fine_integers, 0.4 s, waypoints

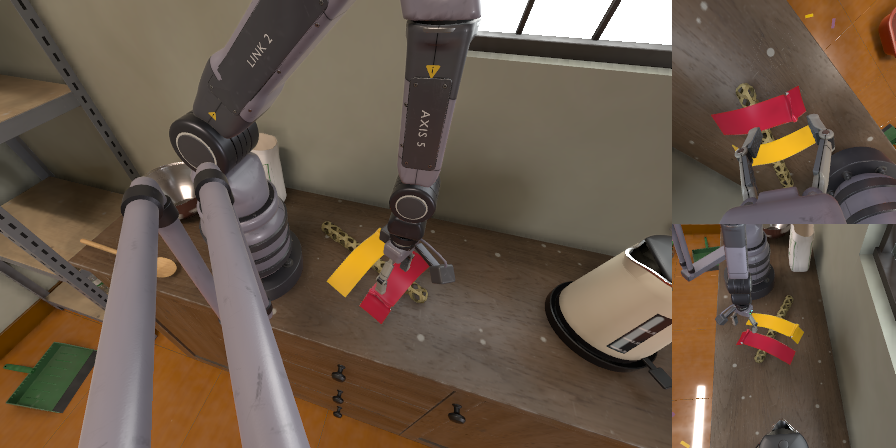R 220 -212 123, 1 -1 -100, -94 -34 0, 58. Camera 12 -427 566, 27 62 -73, 92 -40 0
22045,-21173,12301,25738,-17996,113,5828

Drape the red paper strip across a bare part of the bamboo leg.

23152,-21607,15536,25738,-17997,84,7009
